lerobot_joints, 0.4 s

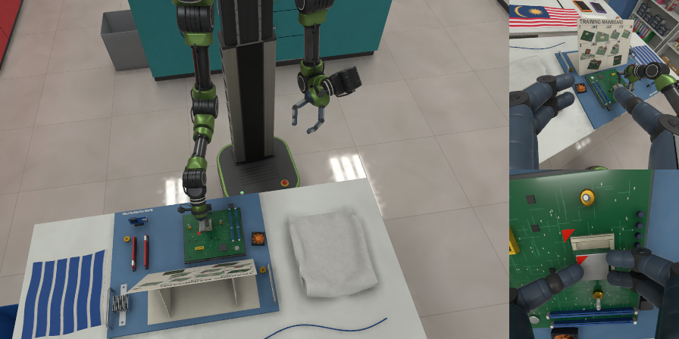R joints 18 10 82 9 -52 166, 577 -365 816, 1 -1 -100, -99 11 -1, 21, tips 0 -19 129, 12 20 131, -12 20 131. L joints 7 3 135 84 -100 76, 491 63 1200, 62 -64 -45, -62 -75 23, 42, tips 0 30 145, 12 -29 147, -12 -29 147. Torso joints 688. Base. Camera 1322 -294 2247, -55 11 -83, 24 97 -3
{"right_j1.pos": 17.6, "right_j2.pos": 9.6, "right_j3.pos": 82.3, "right_j4.pos": 9.0, "right_j5.pos": -52.1, "right_j6.pos": 165.5, "right_grip.pos": 17, "right_thumb_x.pos": 0.0, "right_thumb_y.pos": -18.8, "right_thumb_z.pos": 128.8, "right_index_x.pos": 11.5, "right_index_y.pos": 19.6, "right_index_z.pos": 130.9, "right_middle_x.pos": -11.5, "right_middle_y.pos": 19.6, "right_middle_z.pos": 130.9, "left_j1.pos": 7.1, "left_j2.pos": 3.2, "left_j3.pos": 134.7, "left_j4.pos": 84.2, "left_j5.pos": -100.2, "left_j6.pos": 75.6, "left_grip.pos": 33, "left_thumb_x.pos": 0.0, "left_thumb_y.pos": 29.9, "left_thumb_z.pos": 145.4, "left_index_x.pos": 11.5, "left_index_y.pos": -28.8, "left_index_z.pos": 146.8, "left_middle_x.pos": -11.5, "left_middle_y.pos": -28.8, "left_middle_z.pos": 146.8, "t1.pos": 687.8, "forward.pos": 0.0, "left.pos": 0.0, "turn_left.pos": 0.0}

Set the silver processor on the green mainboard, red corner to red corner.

{"right_j1.pos": 18.1, "right_j2.pos": 9.5, "right_j3.pos": 79.1, "right_j4.pos": 11.1, "right_j5.pos": -48.5, "right_j6.pos": 164.0, "right_grip.pos": 5, "right_thumb_x.pos": 0.0, "right_thumb_y.pos": -8.8, "right_thumb_z.pos": 123.8, "right_index_x.pos": 11.5, "right_index_y.pos": 11.6, "right_index_z.pos": 127.5, "right_middle_x.pos": -11.5, "right_middle_y.pos": 11.6, "right_middle_z.pos": 127.7, "left_j1.pos": 7.1, "left_j2.pos": 3.2, "left_j3.pos": 134.7, "left_j4.pos": 84.2, "left_j5.pos": -100.2, "left_j6.pos": 75.6, "left_grip.pos": 34, "left_thumb_x.pos": 0.0, "left_thumb_y.pos": 30.5, "left_thumb_z.pos": 145.6, "left_index_x.pos": 11.5, "left_index_y.pos": -29.2, "left_index_z.pos": 147.2, "left_middle_x.pos": -11.5, "left_middle_y.pos": -29.2, "left_middle_z.pos": 147.2, "t1.pos": 687.8, "forward.pos": 0.0, "left.pos": 0.0, "turn_left.pos": 0.0}
